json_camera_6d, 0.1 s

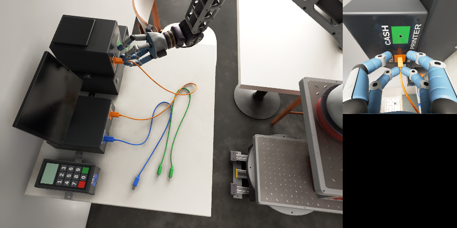R -159 -199 765, -91 39 -15, 1 38 92, 27, tips 18 -23 147, 18 21 147, -18 9 146, -18 -7 146. Camera 759, 4 -41 -91
{"arm": {"position": [-0.159, -0.199, 0.765], "rotation": [-0.416, -0.839, 0.352, 0.008, 0.383, 0.924], "gripper": 0.027, "thumb": [0.018, -0.023, 0.147], "index": [0.018, 0.021, 0.147], "middle": [-0.018, 0.009, 0.146], "ring": [-0.018, -0.007, 0.146]}}

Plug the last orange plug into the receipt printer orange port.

{"arm": {"position": [-0.159, -0.198, 0.764], "rotation": [-0.408, -0.845, 0.347, 0.000, 0.380, 0.925], "gripper": 0.028, "thumb": [0.018, -0.023, 0.147], "index": [0.018, 0.021, 0.147], "middle": [-0.018, -0.042, 0.100], "ring": [-0.018, 0.042, 0.100]}}
